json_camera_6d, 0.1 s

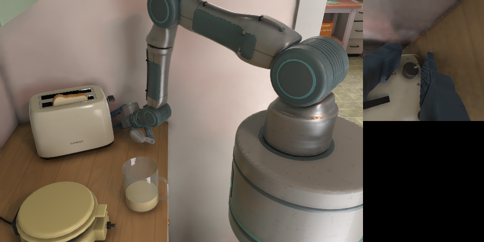R -255 15 1327, -69 16 70, 34 93 12, 31. Camera 740, 0 -85 -53
{"arm": {"position": [-0.255, 0.015, 1.327], "rotation": [0.636, -0.321, 0.701, 0.338, 0.933, 0.120], "gripper": 0.031}}

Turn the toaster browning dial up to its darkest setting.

{"arm": {"position": [-0.257, 0.013, 1.328], "rotation": [0.635, -0.363, 0.682, 0.305, 0.929, 0.211], "gripper": 0.031}}
